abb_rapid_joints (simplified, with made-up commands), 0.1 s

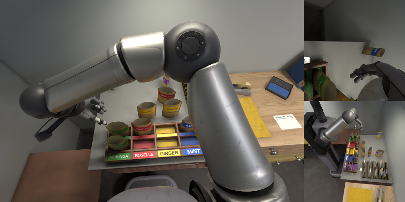R joints 124 -12 76 96 -79 -88 69, 342 145 170, -15 -56 -82, 89 29 -36, 51, tips 13 8 104, 20 71 105, 5 71 106, -8 34 55. Torso joints 789. Base. Head -4 57. Camera 120 -5 589, 54 -4 -84, -7 -100 0
MoveAbsJ [124.1,-11.7,75.9,95.8,-78.8,-88.4,68.6], v10, fine, tool0;
g_MoveTo 50.8;
Set_thumb [12.8,7.6,104.5];
Set_index [20.3,70.7,105.3];
Set_middle [5.5,71.2,105.7];
Set_ring [-8.2,33.8,55.1];
Set_torso [789.2];
Set_base [0.0,0.0,0.0];
Set_head [-4.0,57.0];

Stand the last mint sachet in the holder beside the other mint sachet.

MoveAbsJ [119.2,-10.4,78.7,88.8,-77.3,-84.8,48.1], v300, fine, tool0;
g_MoveTo 51.1;
Set_thumb [12.9,7.7,104.5];
Set_middle [5.4,71.3,105.6];
Set_ring [-8.2,33.7,54.5];
